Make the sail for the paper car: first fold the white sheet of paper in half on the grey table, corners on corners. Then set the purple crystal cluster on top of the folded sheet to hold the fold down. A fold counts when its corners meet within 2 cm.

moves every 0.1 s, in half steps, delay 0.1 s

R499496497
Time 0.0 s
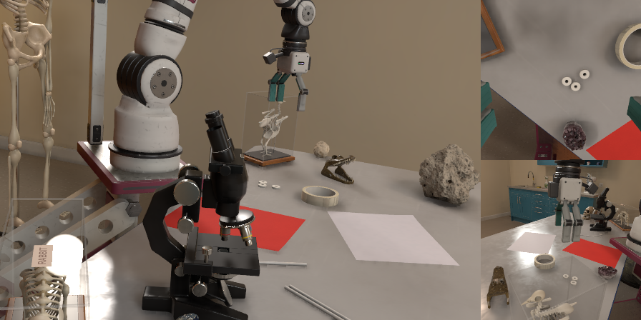C516 R538574655500600499545499411120e480461612

R506498481500502500500
R516498451500506500500
R525498424500510500500
R532498407500512500500
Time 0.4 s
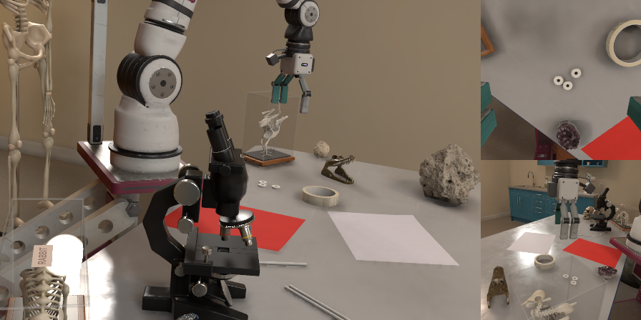C516 R540574648500600499542499409120e480461611

R537500403500512500500
R535500402500514500497
R534498404501514498500
R535498402501512498500
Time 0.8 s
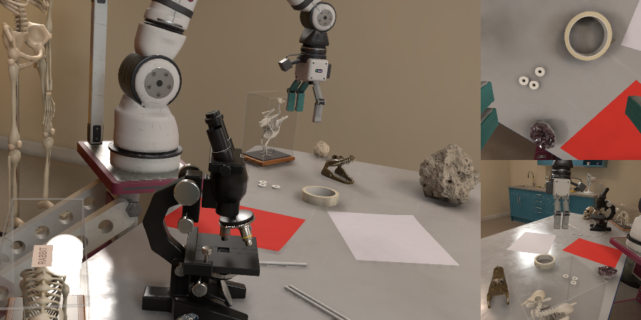C516 R547574626500600500533500405117e481460605

R535500400500512500500
R536500404498514499500
R536500404498514499500
R535500400498512499500
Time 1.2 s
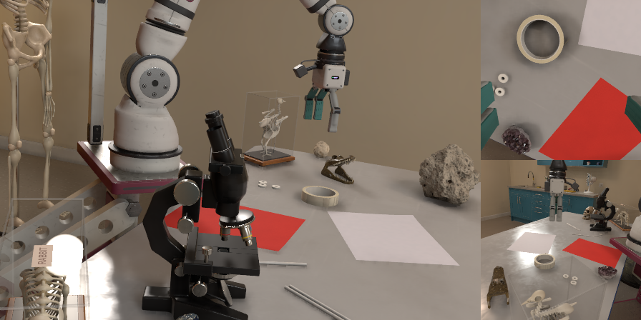C516 R555575605500600500523500403117e484460600

R534498404500512500500
R535498402500514500497
R535500402498514499500
R533500405499512497500
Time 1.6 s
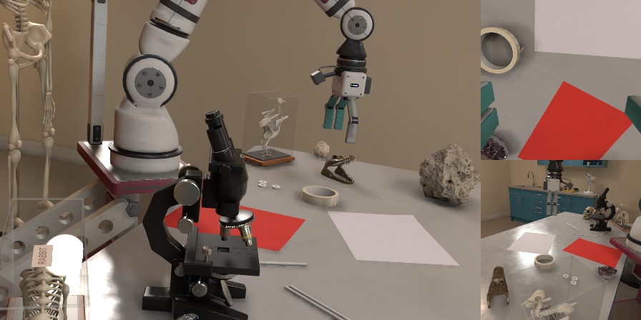C516 R563575583499600500513500401115e491463595

R531498415501510498500
R525498430500510500500
R514498456
R503498482
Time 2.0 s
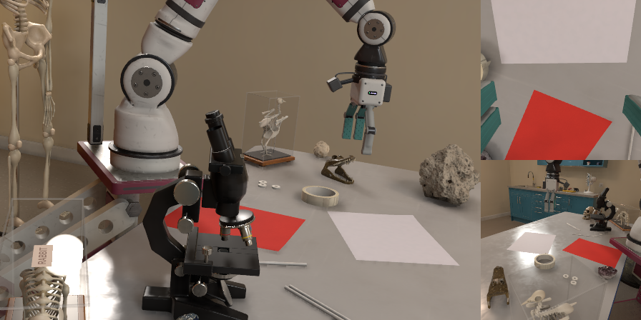C516 R569576566499600501505501400114e499466590

hold
hold
hold
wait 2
R497492501
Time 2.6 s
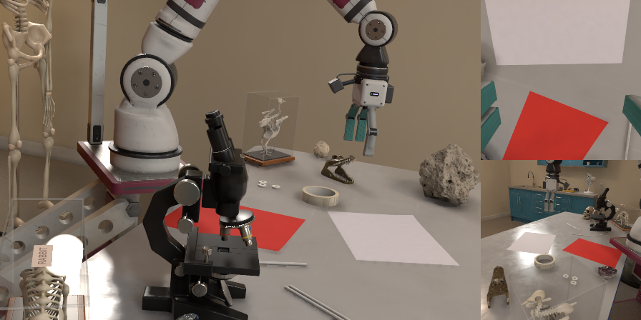C516 R569576564500600500505500400114e499467589

hold
hold
hold
R516524503
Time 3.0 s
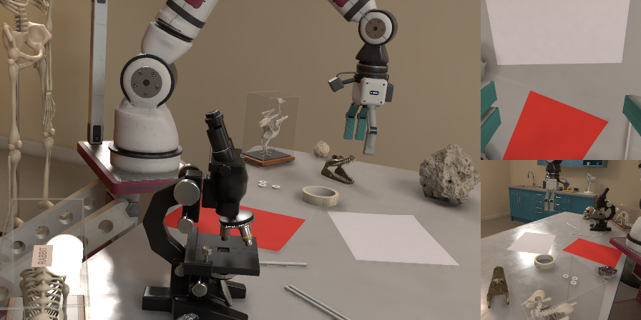C516 R569575565500600500506500400114e499466589

R536554507
R549574508
R553578507501498498500
R555582508
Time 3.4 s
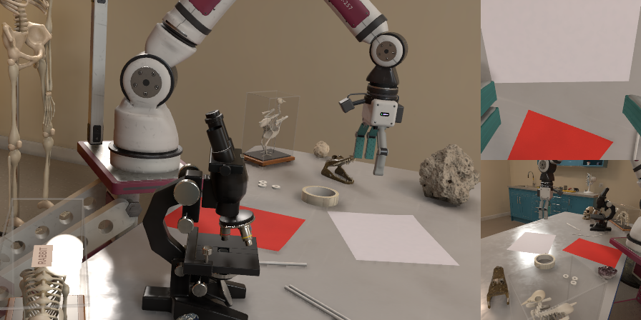C516 R578588566499600500506500400114e509473589

R555584508501498498500
R552582506
R543580505
R529580503
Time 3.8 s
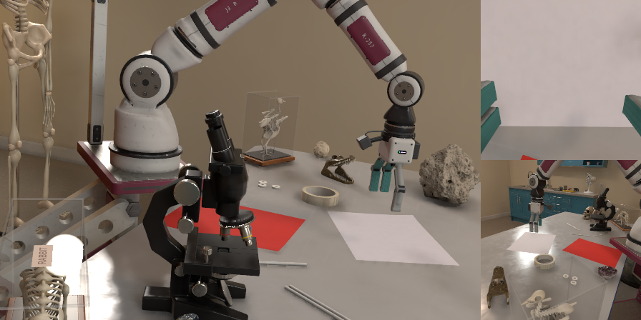C516 R590608567499600501507501400114e525486588

R514574502
R506558502
R500536500
R496526498
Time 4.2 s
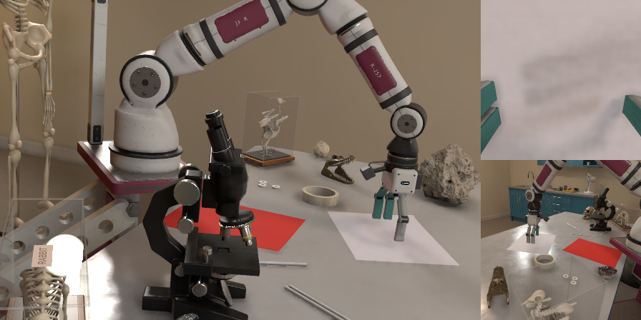C516 R593623568500600501507501400114e534498587

R496520498
R498512499
hold
R497504503502498501500
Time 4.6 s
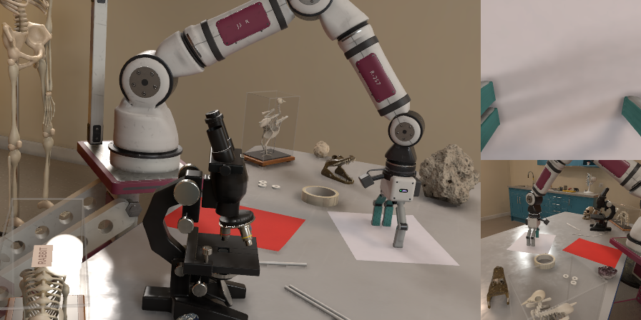C516 R593626567500600500507500400116e535500586

hold
hold
hold
R497502501500500500494
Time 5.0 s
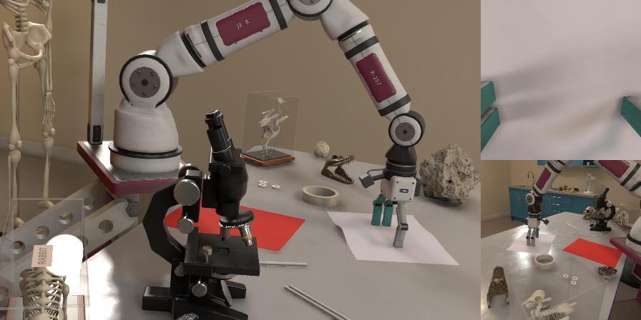C516 R593626568500600500508500400115e535500586

R497498501500500500490
hold
R496502500500500500495
hold
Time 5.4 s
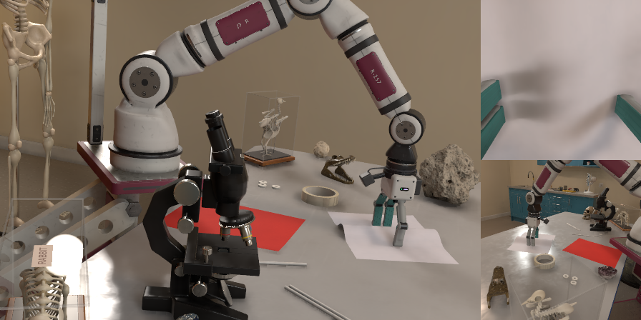C516 R593625568500600501508501400106e535500586

R496502500
hold
hold
R496502500500500500494
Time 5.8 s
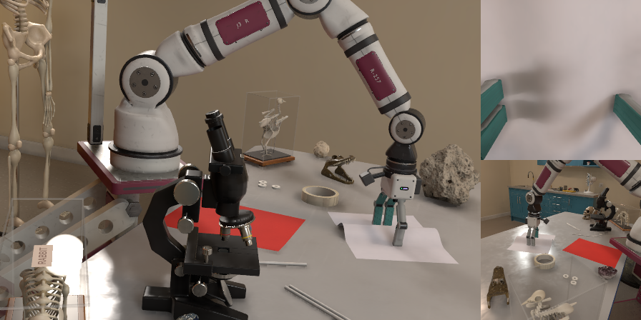C516 R593625568500600500508500400104e535499586

R496500500500500500490
R496502498
R496502498500500500493
hold
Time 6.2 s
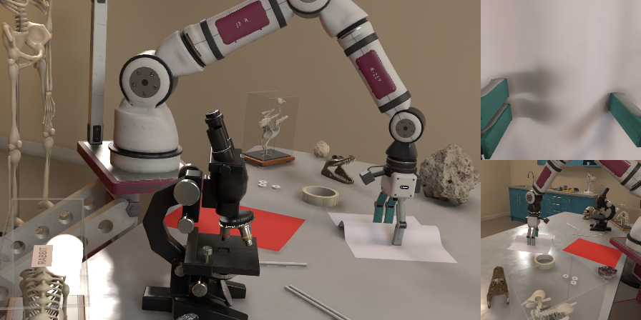C516 R593624568500600500508500400094e535499586

R496502500500500500493
R496500500
R496500500500500500493
hold
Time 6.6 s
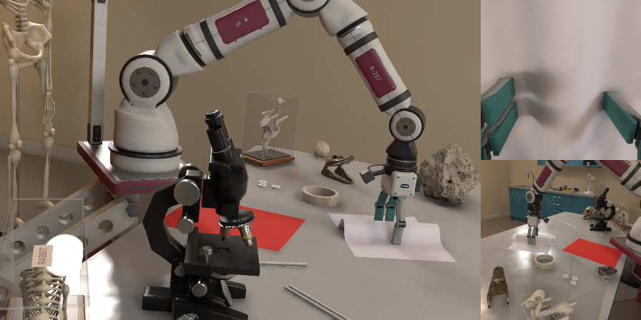C516 R593623568500600500508500400084e534499587

R496500500500500500492
R496496500
R498496499502500501492
R498494499
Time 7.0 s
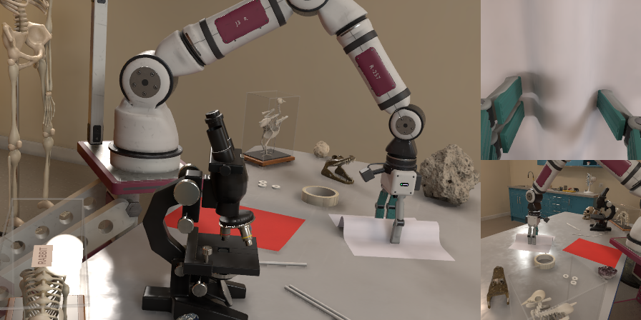C516 R593623568500600500508500400072e534498587

R498494499500500500492
R498494499
R497492501500500500492
hold
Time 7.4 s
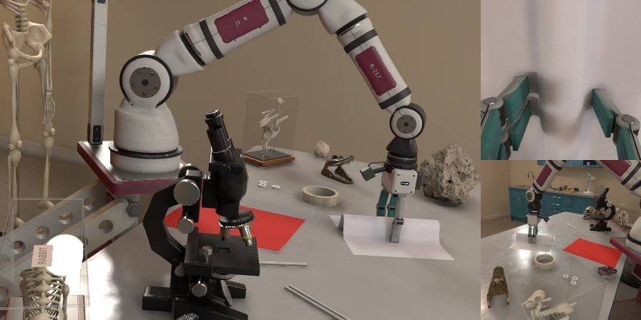C516 R593622568500600500508500400058e534498587

R498492499500500500493
R498492499
R498490499500500500492
hold
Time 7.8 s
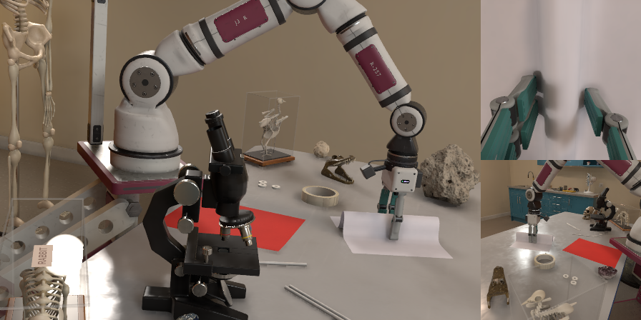C516 R593621568500600500508500400044e533497587

R497494501500500500493
R497494501
R498492499501500498493
hold
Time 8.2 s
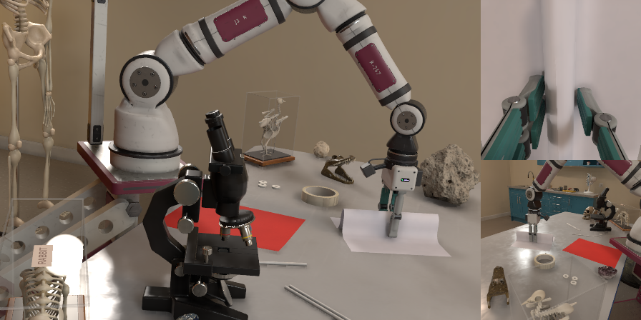C516 R593620568500600500508500400029e533497587

R498494499500500500492
R499494502
R500492500500500500493
R498492499
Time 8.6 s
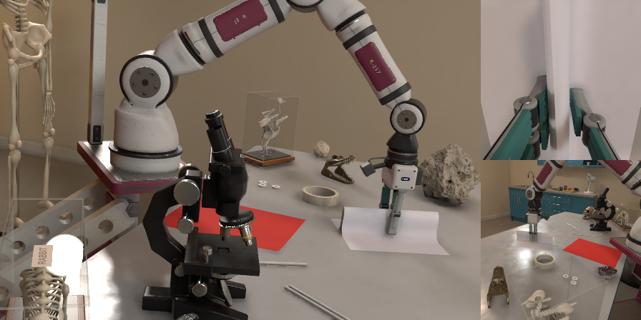C516 R593619568500600501508500400015e533496587

R498494499500500500496
R497494501
R498494499500500500497
R498494499
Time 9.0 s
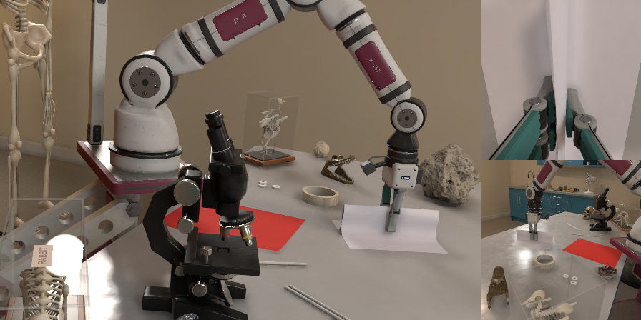C516 R593619568500600501508501400003e532496587

R500496500500500500506
hold
hold
R497496501500500500497
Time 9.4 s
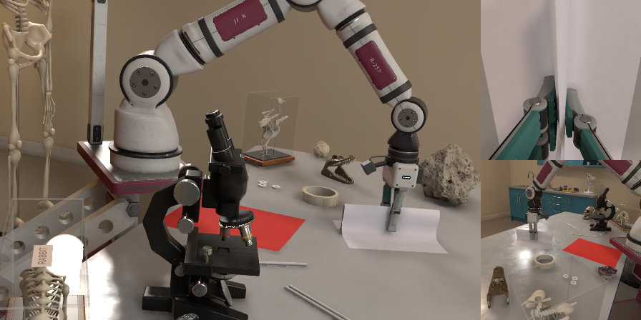C516 R593619568500600501508501400006e532496587

hold
R498496499500500500506
hold
hold
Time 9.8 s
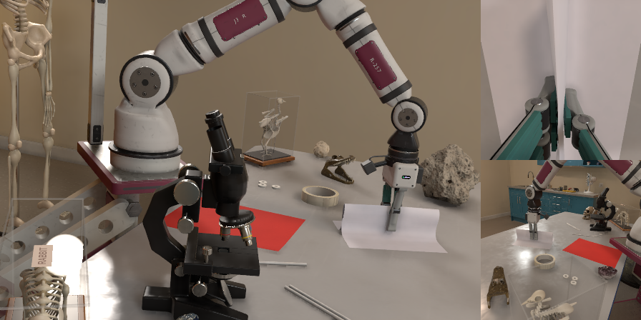C516 R593619568500600501508501400005e532496587

R497496501501500498497
hold
R498486499498500499505
R499462497491500501506
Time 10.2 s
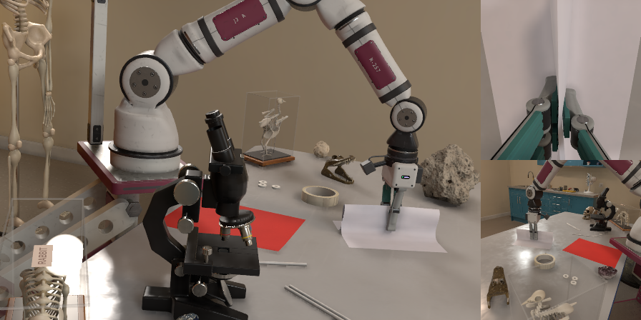C516 R593618568500600501508501400002e532495587

R499440497483500499500
R497434497479500498497
R497438492475500498500
R499450482468500498506
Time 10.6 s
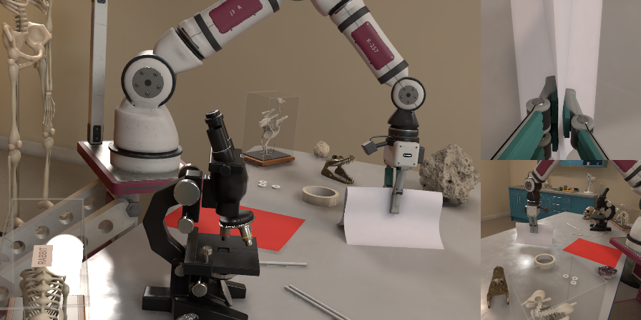C516 R593606567501599488508488401002e528490594

R499466476464500498500
R501474472462500497500
R501480472460500496497
R500484474460500496500
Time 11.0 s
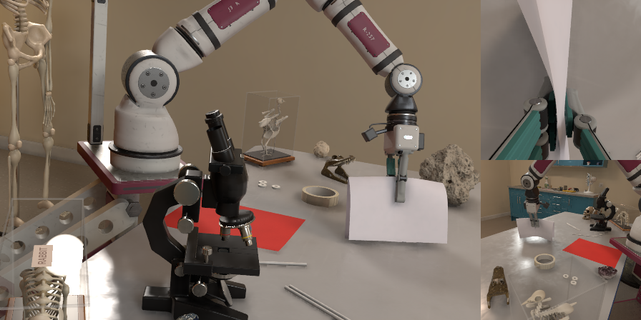C516 R593599561503593462507462408005e525489607

R500492485462500497505e505544587
R498508499462500497500
R496522516464500498500
R495534528467500497500
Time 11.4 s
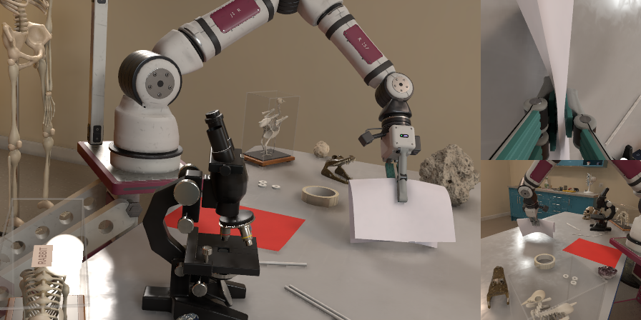C516 R593600560505579438506438422005e526497625

R495542537471500497500
R494544541477500499500
R493542536481500499500
R494540534486500498500
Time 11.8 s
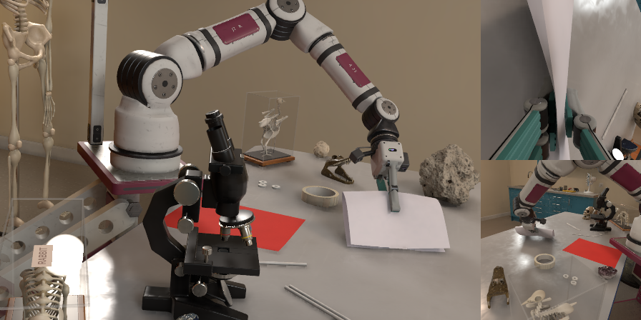C516 R593609568506565424505424435005e526514644

R495540533487500499500
R496538531490500498500
R494526526496500498516
R496500514506500500500
